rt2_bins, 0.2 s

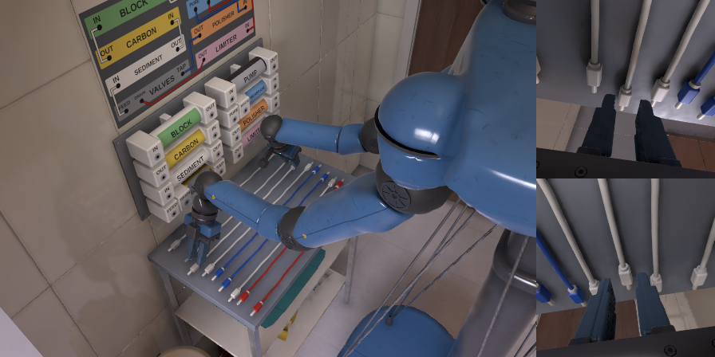R 606 -225 783, 0 -43 -91, 100 0 0, 25. L 605 247 782, 0 42 -91, -100 0 0, 25. Base. Camera -56 728 1831, 45 -56 -70, -81 -59 -5

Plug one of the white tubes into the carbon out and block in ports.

0 127 128 127 128 128 128 186 129 129 127 128 128 128 188 128 128 128
